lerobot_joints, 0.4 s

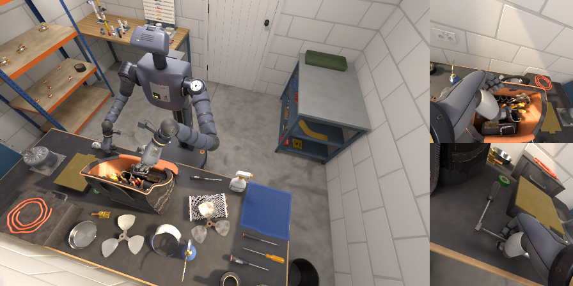R joints -21 33 3 102 36 -43 6, 398 -360 13, 0 12 -99, 100 -3 0, 0, tips 14 39 123, 16 55 124, 6 43 70, -9 40 63, -21 39 57. L joints 65 33 -25 105 62 -94 84, 586 128 539, 8 -76 -65, -93 -28 22, 49, tips 15 -15 124, 21 -79 125, 4 -79 126, -12 -80 122, -27 -82 109. Torso joints 758. Base. Camera 845 532 1250, -53 -12 -84, -29 95 5
{"right_j1.pos": -21.1, "right_j2.pos": 32.9, "right_j3.pos": 3.1, "right_j4.pos": 101.8, "right_j5.pos": 35.5, "right_j6.pos": -43.0, "right_j7.pos": 6.0, "right_grip.pos": 0, "right_thumb_x.pos": 14.1, "right_thumb_y.pos": 38.8, "right_thumb_z.pos": 122.6, "right_index_x.pos": 16.4, "right_index_y.pos": 55.3, "right_index_z.pos": 123.7, "right_middle_x.pos": 6.3, "right_middle_y.pos": 43.3, "right_middle_z.pos": 70.4, "right_ring_x.pos": -9.5, "right_ring_y.pos": 40.0, "right_ring_z.pos": 62.7, "right_little_x.pos": -21.0, "right_little_y.pos": 39.5, "right_little_z.pos": 56.6, "left_j1.pos": 64.9, "left_j2.pos": 32.8, "left_j3.pos": -25.0, "left_j4.pos": 104.8, "left_j5.pos": 62.0, "left_j6.pos": -93.6, "left_j7.pos": 83.9, "left_grip.pos": 51, "left_thumb_x.pos": 15.1, "left_thumb_y.pos": -14.9, "left_thumb_z.pos": 124.0, "left_index_x.pos": 21.0, "left_index_y.pos": -79.1, "left_index_z.pos": 125.1, "left_middle_x.pos": 4.1, "left_middle_y.pos": -79.3, "left_middle_z.pos": 125.6, "left_ring_x.pos": -12.4, "left_ring_y.pos": -79.8, "left_ring_z.pos": 121.6, "left_little_x.pos": -27.3, "left_little_y.pos": -82.2, "left_little_z.pos": 109.2, "t1.pos": 757.6, "forward.pos": 0.0, "left.pos": 0.0, "turn_left.pos": 0.0}

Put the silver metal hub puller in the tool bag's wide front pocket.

{"right_j1.pos": -21.3, "right_j2.pos": 33.6, "right_j3.pos": 3.5, "right_j4.pos": 102.5, "right_j5.pos": 36.5, "right_j6.pos": -43.7, "right_j7.pos": 6.2, "right_grip.pos": 0, "right_thumb_x.pos": 16.2, "right_thumb_y.pos": 51.1, "right_thumb_z.pos": 118.4, "right_index_x.pos": 17.9, "right_index_y.pos": 45.1, "right_index_z.pos": 119.6, "right_middle_x.pos": 6.3, "right_middle_y.pos": 43.5, "right_middle_z.pos": 69.0, "right_ring_x.pos": -9.6, "right_ring_y.pos": 40.1, "right_ring_z.pos": 61.5, "right_little_x.pos": -21.1, "right_little_y.pos": 39.7, "right_little_z.pos": 56.6, "left_j1.pos": 64.9, "left_j2.pos": 32.9, "left_j3.pos": -25.0, "left_j4.pos": 104.9, "left_j5.pos": 62.0, "left_j6.pos": -93.6, "left_j7.pos": 84.0, "left_grip.pos": 51, "left_thumb_x.pos": 15.2, "left_thumb_y.pos": -14.6, "left_thumb_z.pos": 124.0, "left_index_x.pos": 20.9, "left_index_y.pos": -79.6, "left_index_z.pos": 124.9, "left_middle_x.pos": 4.1, "left_middle_y.pos": -79.3, "left_middle_z.pos": 125.7, "left_ring_x.pos": -12.5, "left_ring_y.pos": -79.4, "left_ring_z.pos": 121.6, "left_little_x.pos": -27.2, "left_little_y.pos": -82.1, "left_little_z.pos": 109.2, "t1.pos": 757.7, "forward.pos": -0.1, "left.pos": 0.0, "turn_left.pos": 0.0}
